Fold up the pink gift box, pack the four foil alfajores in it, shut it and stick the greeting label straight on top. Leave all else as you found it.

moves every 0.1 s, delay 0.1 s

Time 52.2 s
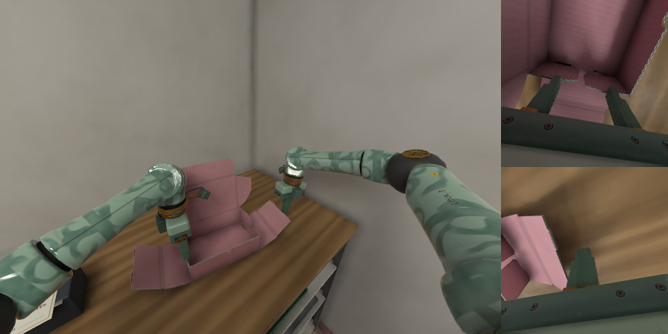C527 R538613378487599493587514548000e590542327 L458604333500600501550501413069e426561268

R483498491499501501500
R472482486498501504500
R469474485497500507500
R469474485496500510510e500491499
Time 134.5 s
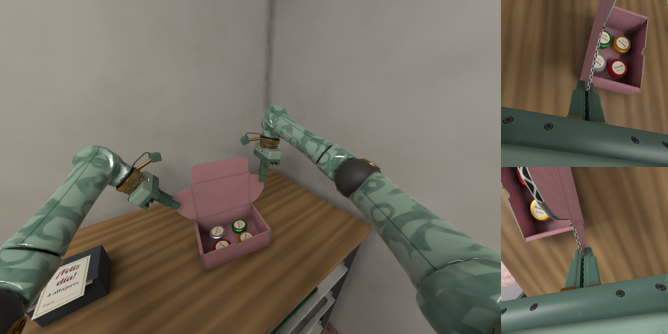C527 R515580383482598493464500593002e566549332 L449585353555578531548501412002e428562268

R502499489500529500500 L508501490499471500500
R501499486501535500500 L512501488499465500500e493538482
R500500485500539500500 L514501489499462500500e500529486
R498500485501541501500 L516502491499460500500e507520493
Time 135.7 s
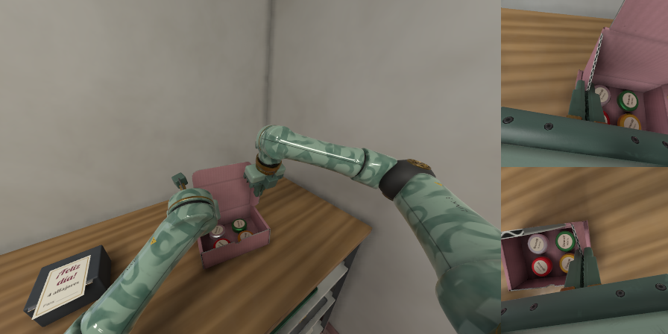C527 R511583365483592536589499545002e588547328 L465587345468562572591500541002e441591260

R505510489515506509500 L503512492515494506500e490512489
R505510491515502508500 L501513492515497506500
R505509492514501507510 L500512493514497506500
R505506494510500504500 L499511495511498506500
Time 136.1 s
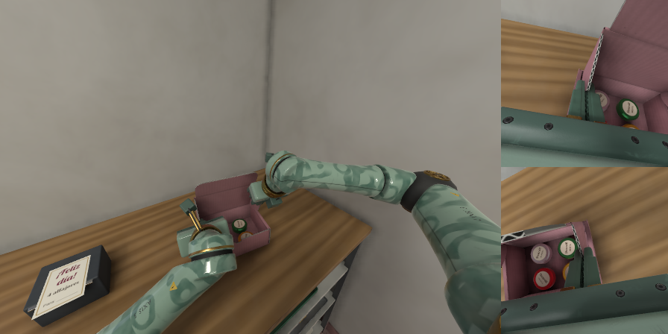C527 R512588361475579556592502539002e597552324 L467592342460541582589497545002e438596256

R505502495505499502512 L499508496508498505500
R506495490502496499500 L500505498504499502500
R511486486500493495510
R519473491498485486500
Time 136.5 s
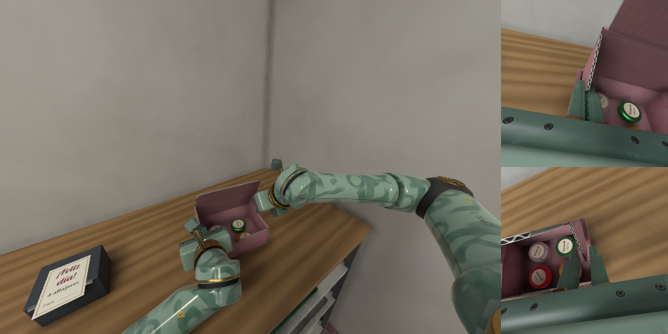C527 R515588357471574561591500542026e602554320 L468594341456529585588497547002e436598253

R522462500496476477509
R517457508495470473500
R507456513494467474510e481474511
R492458517493466475500
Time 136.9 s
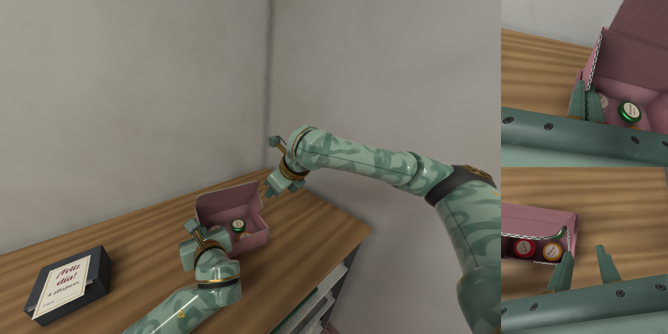C527 R522572358477585548566478571045e605546319 L467594341456529585588497547002e435598253

R480461518493465477510
R469471512492464479500
R461481505491464482509
R454492496490464484500
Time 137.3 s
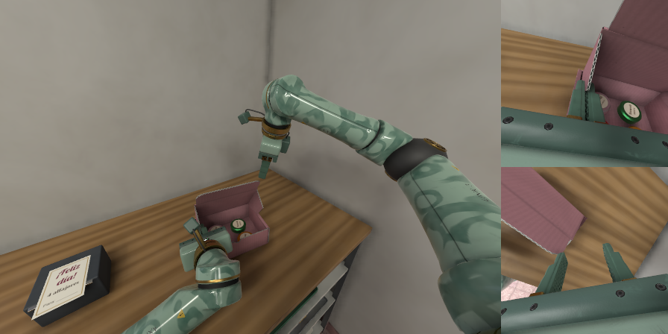C527 R513558363486595527512474596064e587536327 L468594341456529585588497547002e436598253

R452499490491465486504
R460502490492471490500
R472502492494479494500
R486501496497489498500
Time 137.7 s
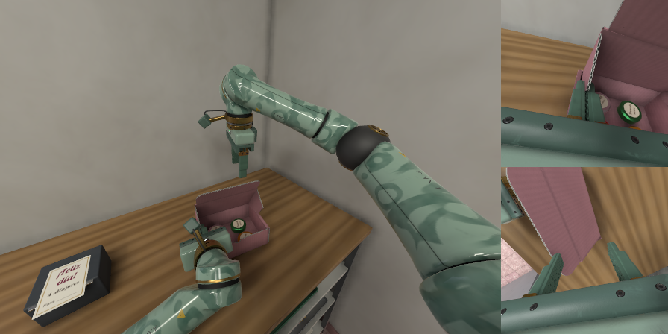C527 R495557360496599509464490593068e562530331 L468594341456529585588497547002e436598253

R495500498
hold
hold
hold
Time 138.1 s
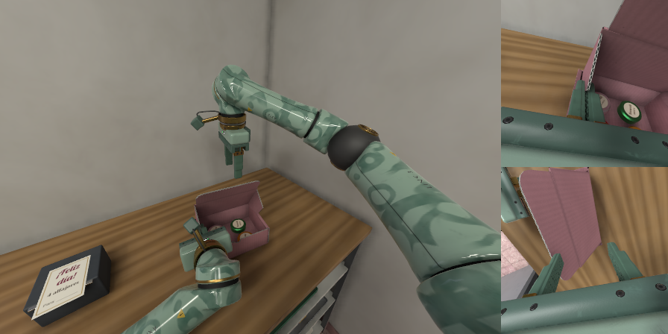C527 R493557359496600508458491590068e557530331 L468594341456529585588497547002e436598253

hold
R500500500
hold
R499500500
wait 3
Le495493504
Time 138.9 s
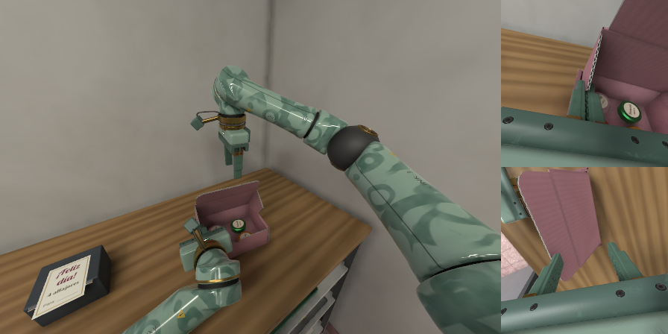C527 R493558360496600508458491590068e557530331 L468594341456529585588497547002e436598253

Le488482511
Le484474515
Le484470515
L499502500e486468515
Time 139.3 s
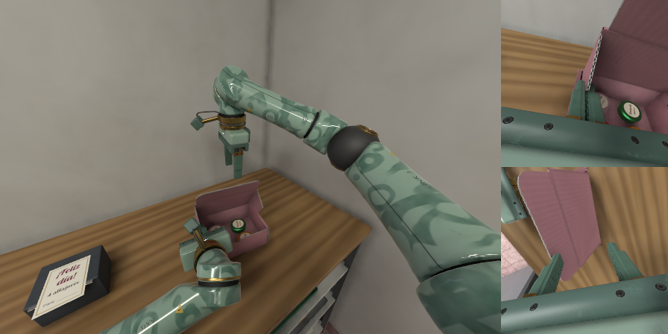C527 R493558359496600508458491590068e557530331 L468594341456529585588497547002e432592257

Le489466515
L499502500499500500500e493475510
Le498489504
hold
